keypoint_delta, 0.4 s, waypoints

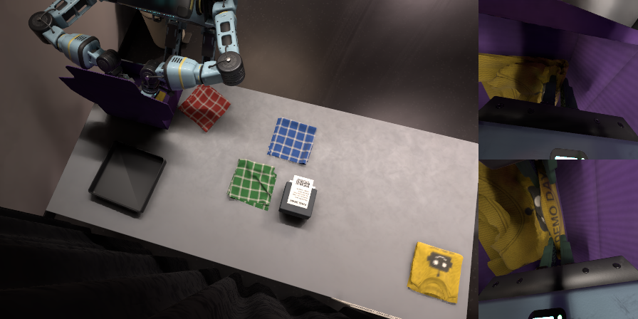R -546 1296 662, 3 88 -47, -24 -45 -86, 9. L -446 1296 631, -32 88 -36, -24 -44 -87, 10. Base. Camera 2142, -4 95 30, 100 4 0

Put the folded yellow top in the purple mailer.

R501500504500498496502502504 L501501504501500503499496494 B500500500
